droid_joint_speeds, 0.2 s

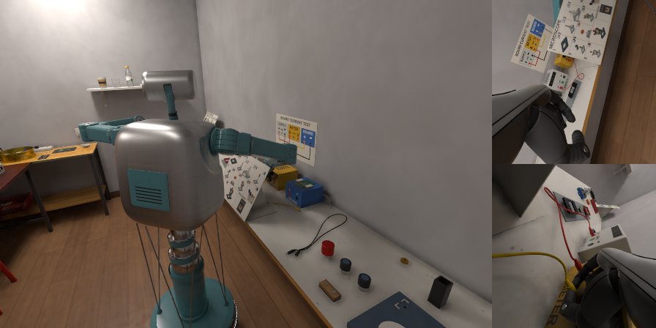R joints 70 47 -94 80 42 -22 13, 606 -273 38, 31 -21 -93, 72 69 9, 0, tips 20 36 107, 19 57 109, 7 45 62. L joints 94 88 -88 105 115 -55 -70, 459 401 253, 32 10 -94, -29 96 0, 9, tips 18 -30 106, 18 -64 108, 6 -44 74. Torso joints 307. Base. Camera -767 -606 698, 88 31 -36, 32 -95 -4

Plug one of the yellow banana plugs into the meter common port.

[-0.02, 0.00, 0.01, 0.01, -0.03, -0.01, 0.02, 1.00, 0.000, 0.000, 0.000, 0.000, 0.000, 0.000, 0.000, 0.000, 0.000, 0.00, 0.00, 0.00, 0.00, 0.00, 0.00, 0.00, 0.91, 0.000, 0.000, 0.000, 0.000, 0.000, 0.000, 0.000, 0.000, 0.000, 0.000, 0.000, 0.000, 0.00]
